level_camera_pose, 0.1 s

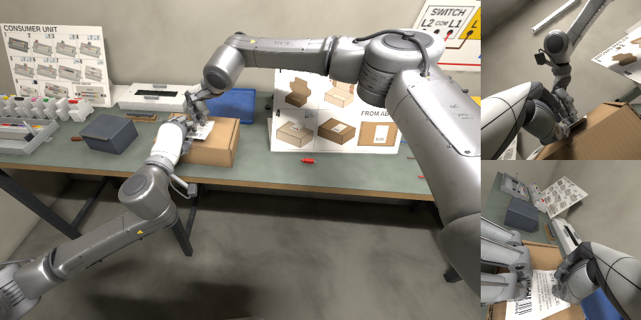R -130 412 568, -4 100 5, -67 -6 74, 12, tips 16 37 134, 24 65 136, 7 65 135, -11 65 131. L -142 394 473, 13 57 81, -9 82 -57, 14, tips 16 -35 134, 25 -66 136, 6 -65 136, -12 -66 132. Base. Camera 508, 0 73 69, 100 0 0
R467603392496600505433494574012t500500500i500500500m500500500r500500500 L464599368513557581491582443014t500500500i500500500m500500500r500500500 B500500500

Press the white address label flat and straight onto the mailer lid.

R468605393496600505433494574014t500498501 L464599368513558581491582443014t500499500r500501500
